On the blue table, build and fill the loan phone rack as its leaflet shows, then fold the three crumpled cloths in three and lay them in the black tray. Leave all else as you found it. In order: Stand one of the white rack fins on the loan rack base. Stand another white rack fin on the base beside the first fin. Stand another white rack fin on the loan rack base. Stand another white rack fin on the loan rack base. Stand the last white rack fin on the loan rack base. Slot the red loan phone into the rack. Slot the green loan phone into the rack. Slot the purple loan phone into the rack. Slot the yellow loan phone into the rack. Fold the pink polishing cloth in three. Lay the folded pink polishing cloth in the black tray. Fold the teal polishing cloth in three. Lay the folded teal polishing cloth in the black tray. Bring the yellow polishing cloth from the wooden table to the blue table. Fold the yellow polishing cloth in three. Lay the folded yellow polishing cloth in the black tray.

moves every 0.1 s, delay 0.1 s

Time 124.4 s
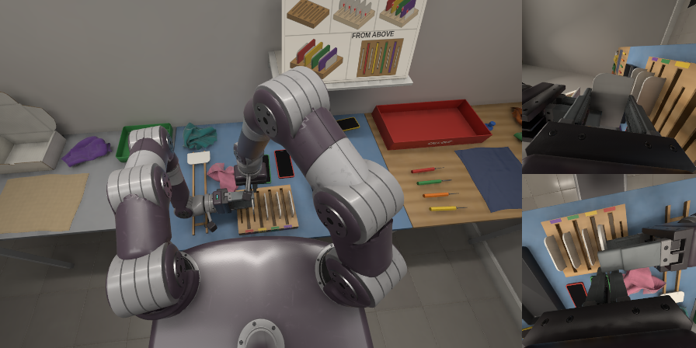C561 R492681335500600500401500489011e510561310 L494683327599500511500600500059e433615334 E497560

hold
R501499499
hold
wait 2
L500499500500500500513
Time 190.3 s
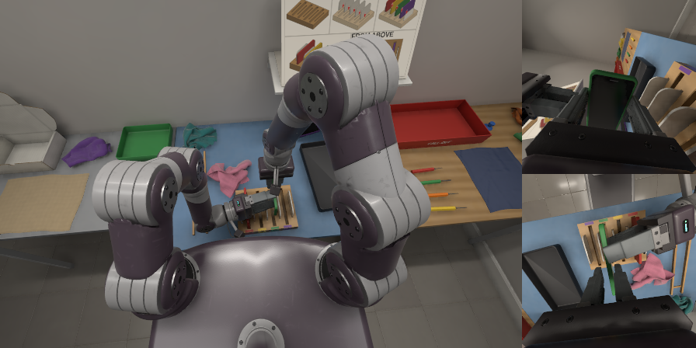C561 R511667332500600500401500489021e524546304 L511677325595500531500600500071e455609314 E497560

R500514499500500500496
R500512499
R500509499
R500505499
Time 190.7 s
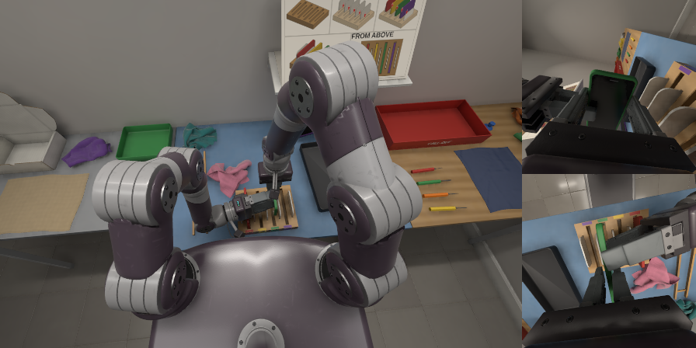C561 R510673332500600500401500489017e522551308 L511677325595500531500600500071e455609314 E497560

hold
hold
R500499499501500500483
hold
hold
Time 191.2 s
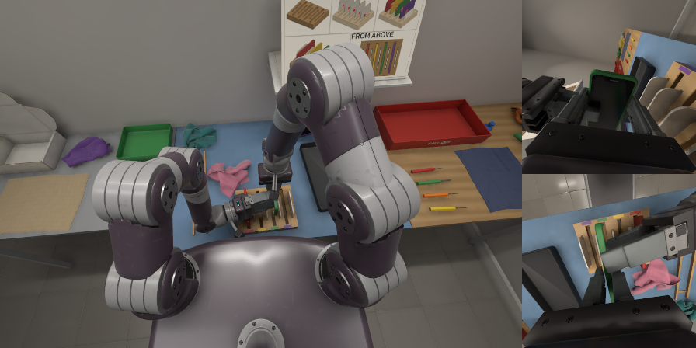C561 R510674332500600501401500489013e521552309 L511677325595500531500600500071e455609314 E497560

hold
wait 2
L500499499500500500512
hold
hold
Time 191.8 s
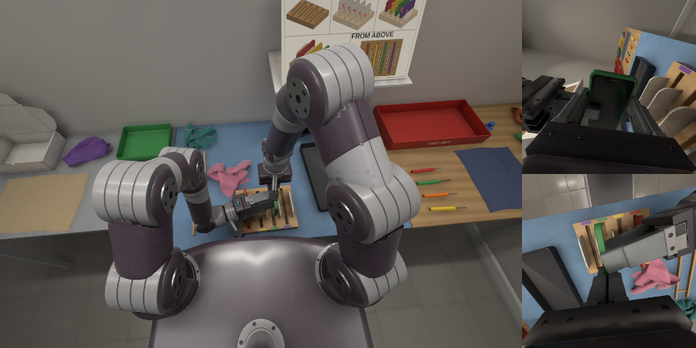C561 R510674332500600501401500489008e521552309 L511677325595500532500600500082e456609314 E497560

hold
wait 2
L496500498
L490500497
L482499497
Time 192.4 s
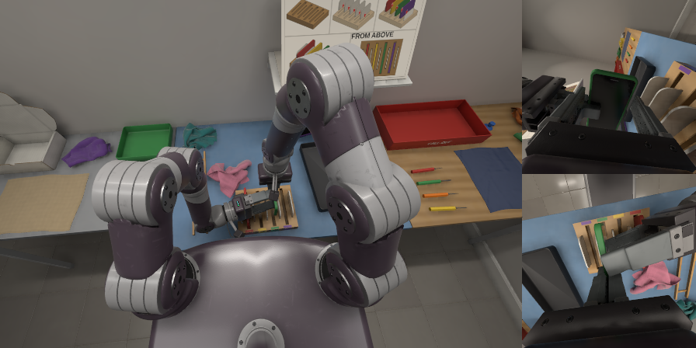C561 R510674332500600501401500489008e521552309 L510678325595500531500600500083e454609314 E497560

L477499497501500500500
L477498500503502502500
R500500499 L480496504505504505500
R501505499 L485494509508505509500
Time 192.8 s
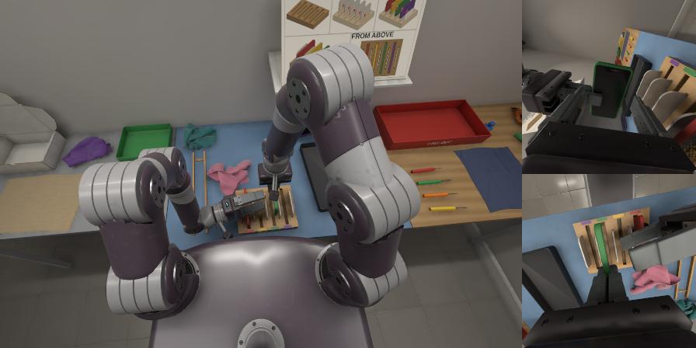C561 R510674332500600501401500489008e521552309 L501677324595500530499600502083e444608314 E497560

R502511499 L489492512511506511500
R502516499 L490492514512507511500
R501518499 L489492514512507511500
R501519498 L489492514512506512500
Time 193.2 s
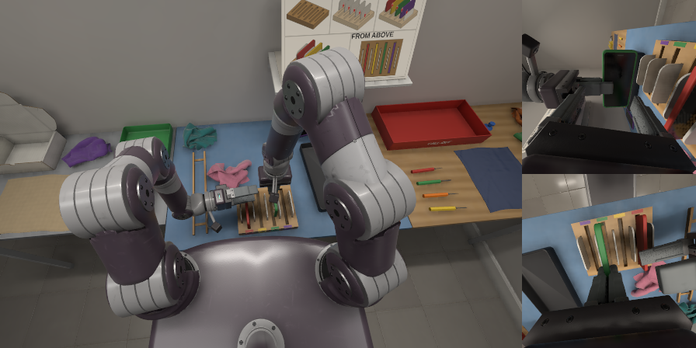C561 R511679332500600501401500489008e520555312 L495674330597510523486597517083e439599313 E497560

R501520499 L489491514512506512500
R502520499 L489491514511507511500
R502519499 L489492514511507511500
R501519499 L489492515512507512500
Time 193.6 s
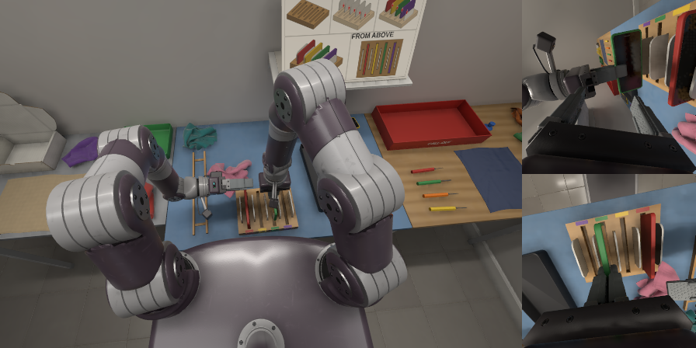C561 R511689332500600501401500489008e518563318 L490671336596524516472589536083e437590312 E497560

R501518499 L489492515512507512497
R501513498 L489492514512507511500
R501508498 L488491515512506511500
R501503499 L488491515511506511500
